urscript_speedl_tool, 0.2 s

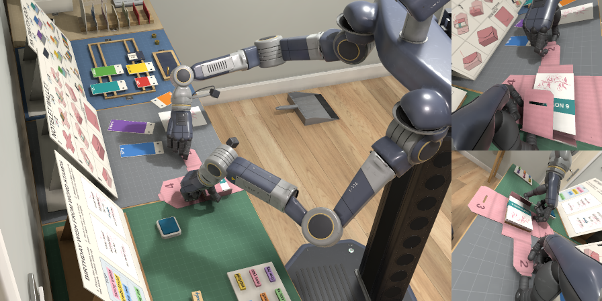R -61 1254 1406, 0 100 -7, 3 -7 -100, 19, tips 16 23 107, 17 70 107, 6 43 74, -10 40 66, -21 39 60. L -1 1251 1218, 23 97 8, 86 -17 -48, 32, tips 16 -14 108, 16 -80 109, 6 -43 75, -10 -40 66, -21 -39 60. Base. Camera 2055, 3 66 75, 100 -5 0

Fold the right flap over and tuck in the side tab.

speedl(in_tool([-0.001, 0.002, 0.005, 0.48, 0.01, 0.00]), a=5) # right
rq_move(208) # right
set_thumb([0.005, 0.003, 0.002]) # right
set_index([0.000, 0.000, 0.000]) # right
set_middle([0.000, 0.000, 0.000]) # right
set_ring([0.000, 0.000, 0.000]) # right
set_little([0.000, 0.000, 0.000]) # right
speedl(in_tool([0.000, 0.000, 0.000, 0.00, 0.00, 0.00]), a=5) # left
rq_move(162) # left
set_thumb([0.000, 0.000, 0.000]) # left
set_index([0.000, 0.000, 0.000]) # left
set_middle([0.000, 0.000, 0.000]) # left
set_ring([0.000, 0.000, 0.000]) # left
set_little([0.000, 0.000, 0.000]) # left
set_base([0.000, 0.000, 0.00])
